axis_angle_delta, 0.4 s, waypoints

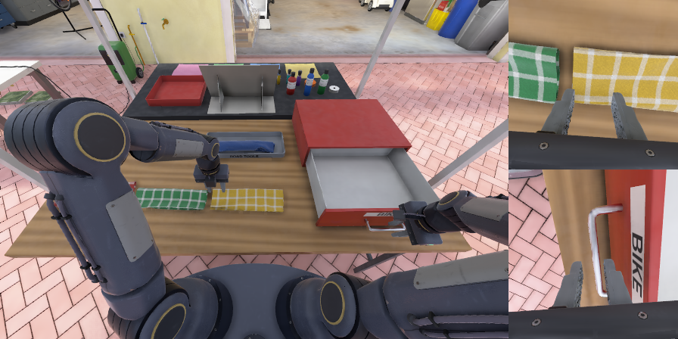R 270 -451 105, 20 1 -98, 98 -2 20, 24. L 434 143 87, 0 0 -100, 0 -100 0, 42. Base. Head 0 52. Camera 48 -1 693, 62 0 -78, 0 -100 0

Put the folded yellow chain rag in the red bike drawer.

right position: 0.5 3.4 5.1; rotation: 0.14 0.38 -0.91 8.7; gripper: 2.8
left position: 0.0 0.0 0.0
base: 0.0 0.0 0.0
